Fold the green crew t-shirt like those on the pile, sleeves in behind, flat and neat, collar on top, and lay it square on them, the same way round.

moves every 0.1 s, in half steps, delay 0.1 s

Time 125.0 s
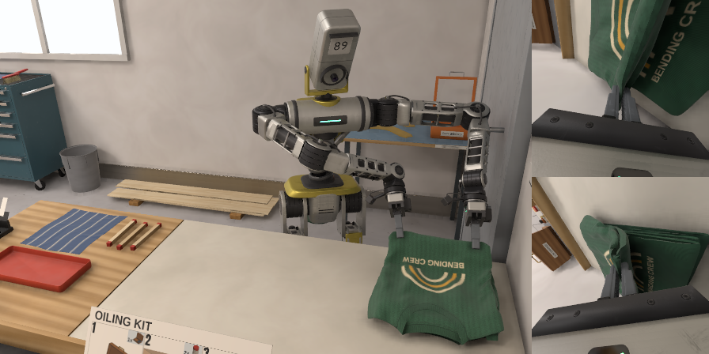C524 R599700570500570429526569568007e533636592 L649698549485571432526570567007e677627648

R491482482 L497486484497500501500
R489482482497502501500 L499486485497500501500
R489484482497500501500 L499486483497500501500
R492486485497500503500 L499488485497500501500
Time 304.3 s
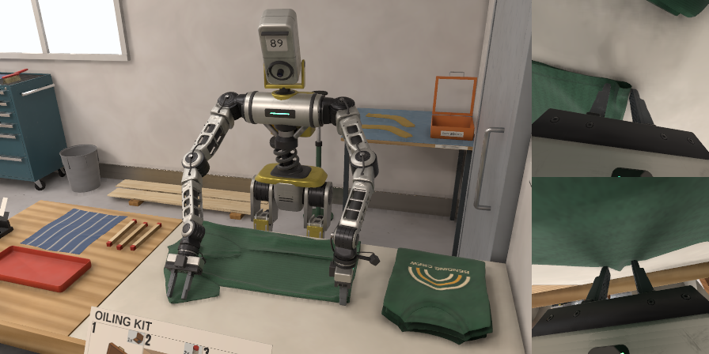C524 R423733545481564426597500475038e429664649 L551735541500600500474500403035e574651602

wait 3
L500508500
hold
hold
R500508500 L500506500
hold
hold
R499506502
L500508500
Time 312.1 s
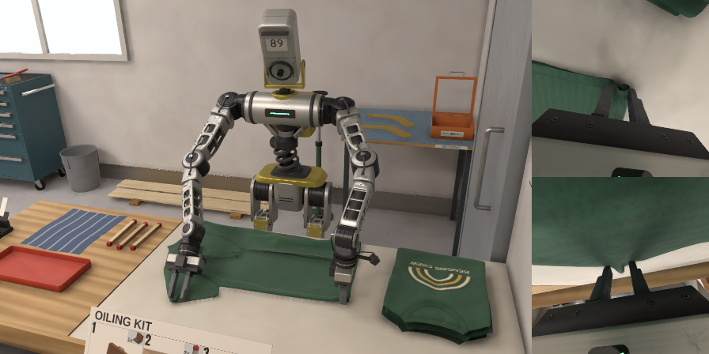C524 R423733545481564426597500474031e429664649 L551735541500600500475499403026e575651602

hold
L499508502500502500497
hold
L500508500500500500500
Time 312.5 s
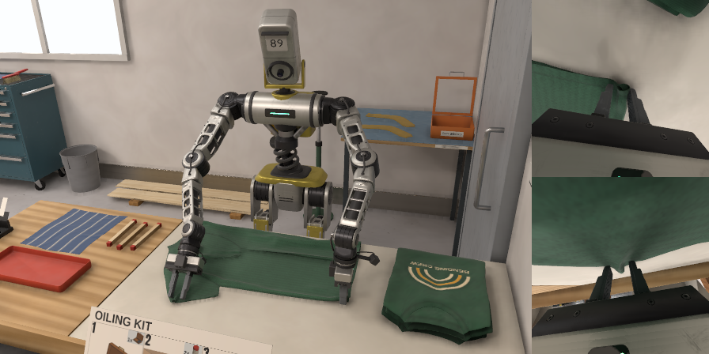C524 R423733545481564426597500474031e429664649 L551735541500600499474499403026e575651602

hold
hold
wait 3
R499510502500500500492 L500506500500500500495
hold
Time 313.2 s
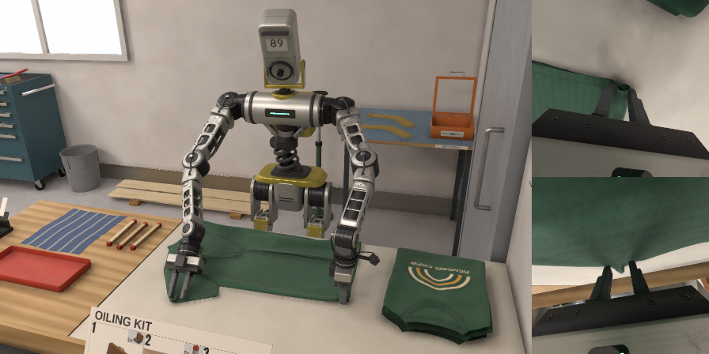C524 R423733545481564426597500475031e429664649 L551735541500600500475500403026e574651602

R499508502 L500508500500500500497
R499508502502500501497 L500508500500500500490
hold
L500508500500500500509
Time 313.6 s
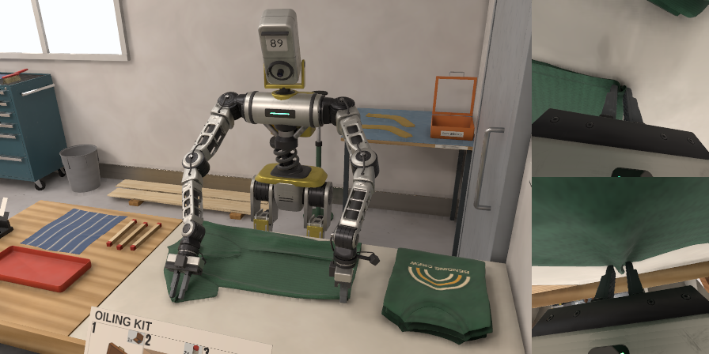C524 R423733544481564425597500475020e429665649 L551735541500600500475500403012e574651602

R499510502
L500506500
R499508502503500499494 L500506500500500500493
L500508500
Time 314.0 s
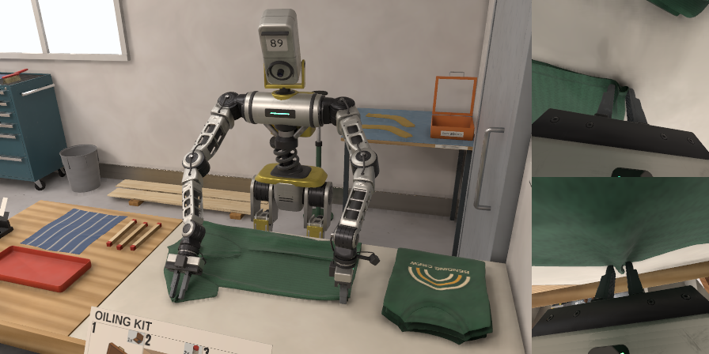C524 R423733544481564425597500475014e429665649 L551735541500600500475500403021e574651602

hold
hold
R499510502502500501493 L500508500500502500493
R499508502502500501493 L500508500500502500493
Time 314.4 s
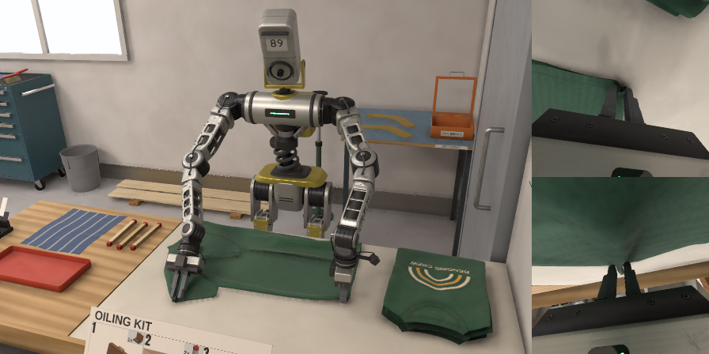C524 R423733544481564425597500475005e429664649 L551735541500600500475500403006e574651602

hold
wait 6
R499506502
hold
hold
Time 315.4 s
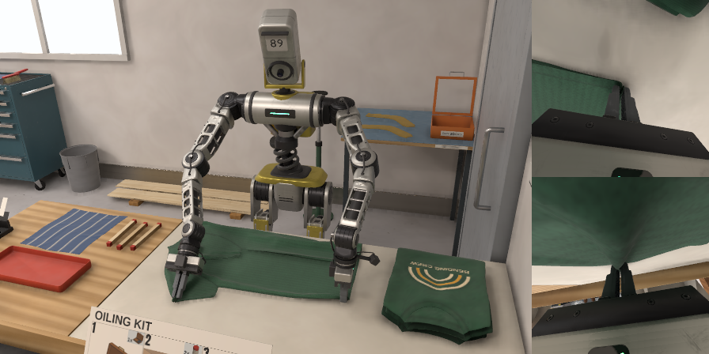C524 R423733545481564425597500475005e429664649 L551735540500600500474500403006e574651602

hold
R499508502 L500506500
hold
L500508500
hold
hold
hold
hold
hold
hold
hold
R499506502
hold
R499508502
hold
hold
hold
hold
hold
hold
hold
L500506500
hold
L500508500
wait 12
L500506500
hold
L500508500
hold
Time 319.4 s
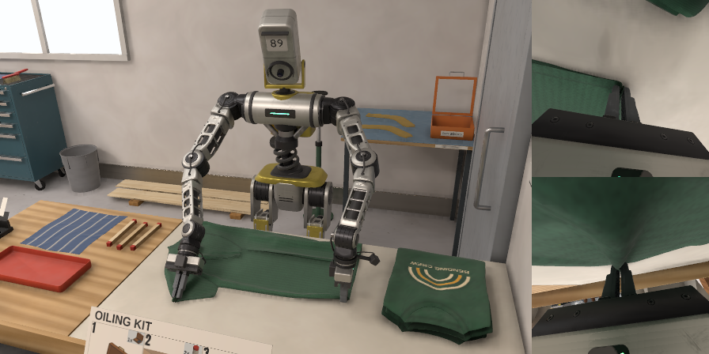C524 R423733545481564425597500475005e429664649 L551735540500600500474500403006e574651602

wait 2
R499500502504502499500 L500504500
R499492502 L499502502
R499478502504502499495 L499498502
R501466503504502499500 L501492503
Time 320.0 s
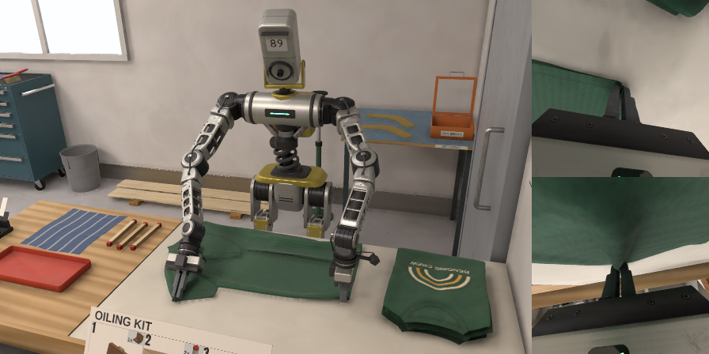C524 R423733545481565427597500474005e428664649 L551735541500600500474500403006e575650602

R504456506504502499500 L502488501
R506450513505502497500 L501484503498500499500
R508440521505502497500 L501480504496500501495
R510436528507502498500 L504478508495500503500
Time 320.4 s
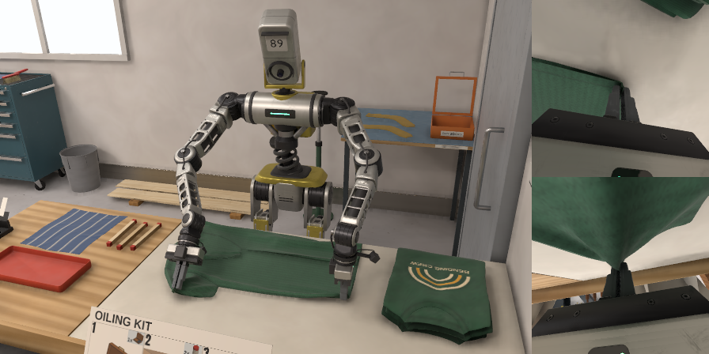C524 R424724546480568429596500473004e421660651 L551733541500600499474499403005e578649602

R513436538507502498500 L505480510495502503500
R515438545507500498500 L505480512495502503500
R516444554507500498500e455468528 L504480514493500502500
R517448558507502498500 L503482516493500502500
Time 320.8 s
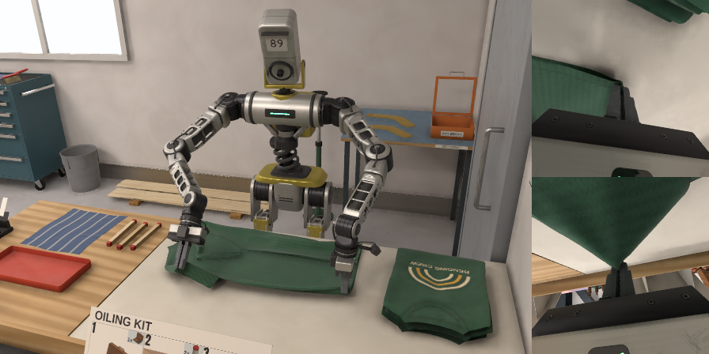C524 R426710554480571432596500472004e410654656 L552728543498600495473495404004e587645603

R519456565507502498500 L505484518493500502500
R522460570507502498500 L507488519493502502500
R522466574507502498500 L506490521493502502500
R524474577508502496500 L506490521493500502500
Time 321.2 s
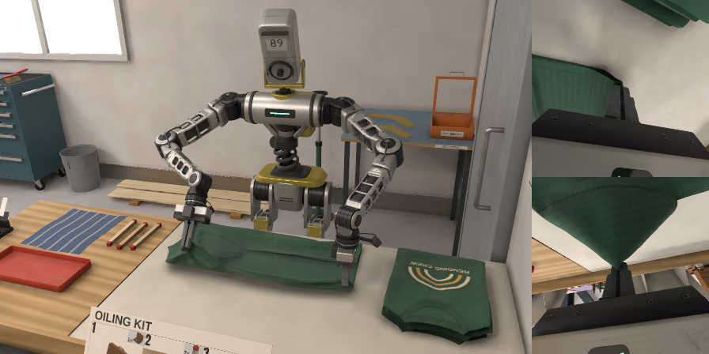C524 R430700568481574436596500471004e402649663 L553725547497599489473489404004e595641605

R525484579509502497500e476486530 L506492521491500503500
R526490582509502499500e478488529 L506494521491502503500
R526496582507502498500e482494530 L505498523491502503500
R526504582507502498500 L505500523491500503500
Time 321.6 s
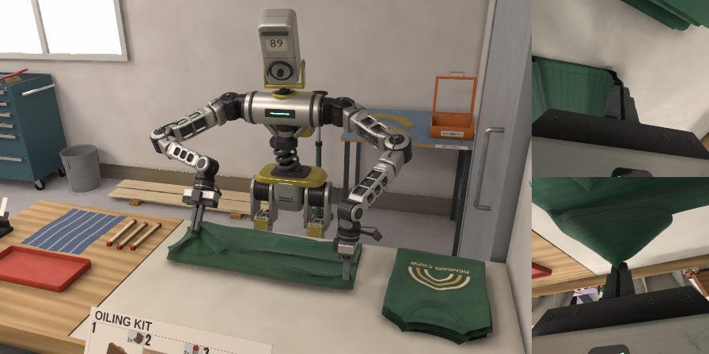C524 R435695585481578440595500470004e396646670 L555723551495598483473482405004e602640609

R524514581507502498500 L506502521491500503500
R523520579508502496500 L506504521489500503500
R522526574508502496500 L506506521489502503500
R523534572507502498500 L507508519489502503500
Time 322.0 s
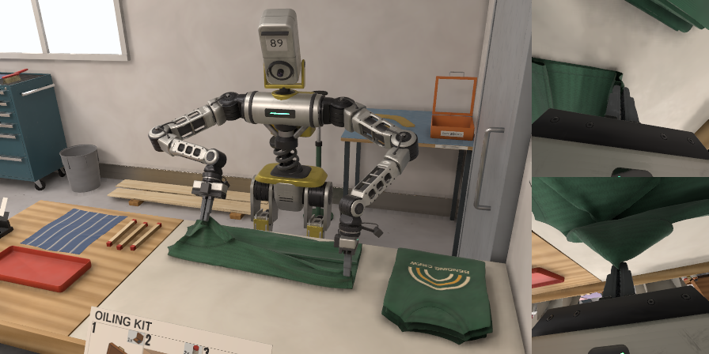C524 R441697603482581444595500469004e393647677 L556723556493597476473475407004e608639612

R522540568509502499500 L505512516489500503500
R520544561509502499500e500516515 L503512516488500505500
R516550554507502498500e502516513 L506514514488502505500
R516554549507502498500 L504516514488502505500
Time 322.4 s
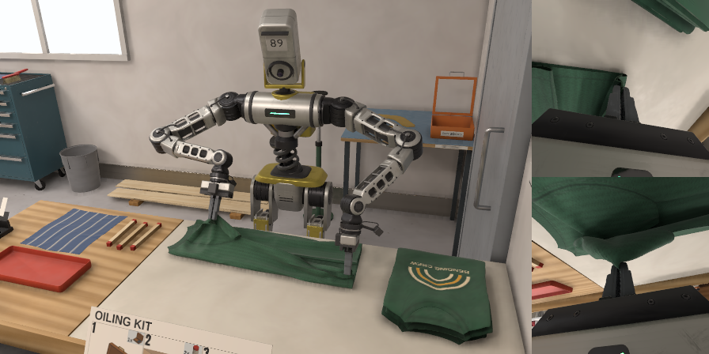C524 R445705617482584449595500468004e393651682 L557725560490594467473466410004e613639616

R514558542507502498500 L503516511488500505500
R510558533507502498500 L501516509488500505500
R507556523505502497500 L503514505489502503500
R508548515505502497500 L501512504491502503500
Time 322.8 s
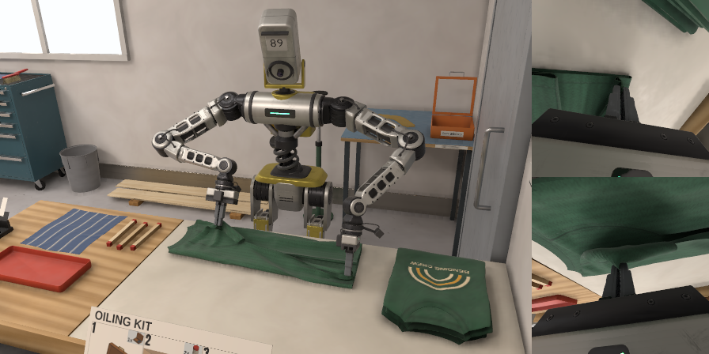C524 R448717626483587453594501466004e394656684 L557729562487591459474458413004e616641619

R506540508 L501512503492500504500
R503534505503500499500 L500510500493500502500
R501526503503500499500 L500508500494500500500
R502516501503500499500 L500504500496500501500
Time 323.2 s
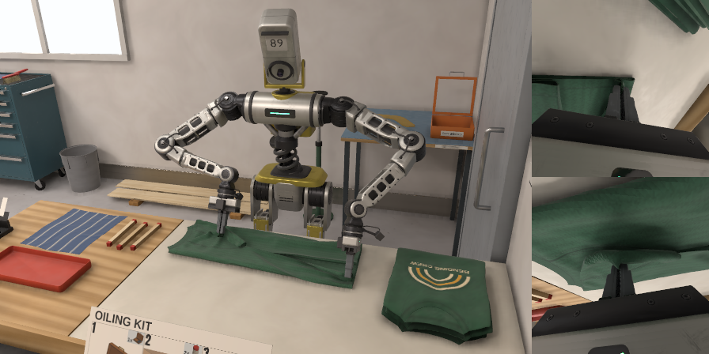C524 R449726629484588456594500466004e396660685 L558731563485588454474452416004e616643621

L500502500
R500502500
L500500500
hold
hold
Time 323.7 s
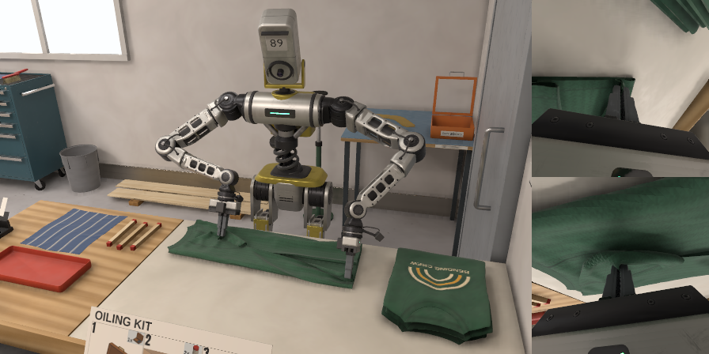C524 R449729629484589457594500466004e397661685 L558732563485587453474450417004e617644621

R499492497
R497482495497500501500
R497470491e494486494
R495460488496498501500e492480493
R493450481496498501500e490476493 Le497494497
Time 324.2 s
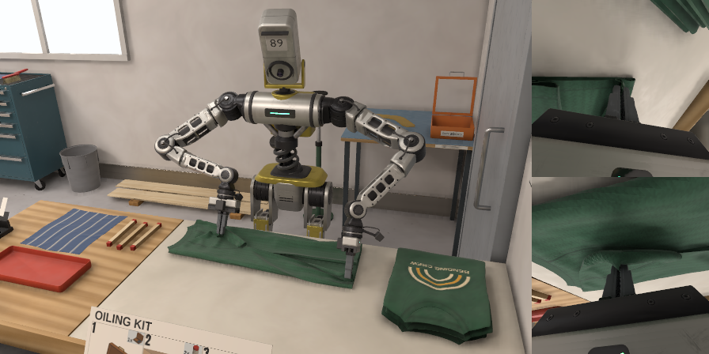C524 R449725628484588456594500466004e396659685 L558732563485587453474450417004e617644621

R492442474495498503500
R490436465493498502500
R488436458493498502500
R485440455493498502500
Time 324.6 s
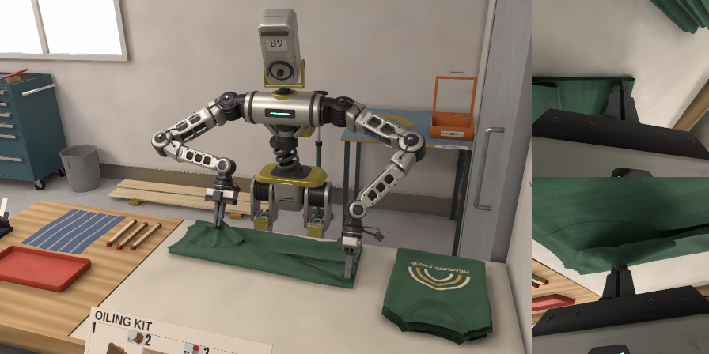C524 R447713622484586452595500468004e394654683 L558732563485587453474450417004e616643620

R484442453492496504500
R482442444492498504500
R478444436491498501500e499468479
R477448428491498501500
